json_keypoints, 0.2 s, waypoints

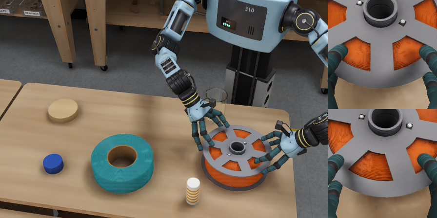R 525 132 90, 1 68 -73, 100 -2 0, 88, tips 19 -54 132, 19 50 133, -19 71 129, -19 -63 131. L 509 309 91, 15 -66 -73, -98 -22 0, 86, tips 19 52 132, 19 -50 133, -19 -68 129, -19 63 130. Base. Camera 1404 520 1089, -61 -41 -68, -56 83 -1
{"right": {"points": [524.1, 50.4, 178.1, 471.4, 132.9, 90.2, 579.5, 130.7, 89.8], "thumb": [18.6, -53.9, 132.2], "index": [18.6, 50.5, 133.0], "middle": [-18.6, 70.6, 128.5], "ring": [-18.6, -62.8, 131.1]}, "left": {"points": [491.0, 388.9, 178.9, 457.5, 297.9, 90.6, 560.7, 320.9, 91.1], "thumb": [18.7, 52.0, 132.1], "index": [18.6, -49.9, 133.3], "middle": [-18.6, -67.9, 128.6], "ring": [-18.6, 63.0, 130.1]}, "base": [0.0, 0.0, 0.000]}

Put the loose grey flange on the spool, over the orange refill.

{"right": {"points": [524.7, 44.8, 177.0, 460.4, 128.2, 89.5, 592.1, 125.2, 89.0], "thumb": [18.6, -70.9, 128.2], "index": [18.6, 70.5, 128.0], "middle": [-18.6, 71.6, 127.5], "ring": [-18.6, -70.8, 128.1]}, "left": {"points": [489.9, 394.6, 177.7, 443.3, 300.6, 89.7, 572.0, 328.7, 90.2], "thumb": [18.7, 71.0, 128.0], "index": [18.6, -70.9, 128.3], "middle": [-18.6, -70.9, 128.6], "ring": [-18.6, 71.0, 128.1]}}
